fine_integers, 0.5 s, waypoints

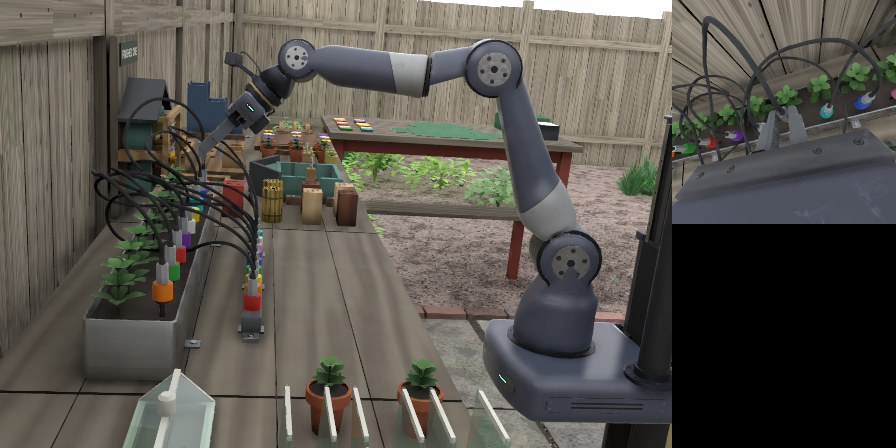R 719 -93 243, 71 1 -71, -1 -100 -3, 15. Base. Camera 626 1259 472, -11 -96 -26, -99 9 7
71866,-9325,24295,-28828,243,-11907,1516,0,0,0

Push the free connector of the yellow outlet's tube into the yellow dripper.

73579,-9376,17783,-28865,192,-11914,17,16,41,2
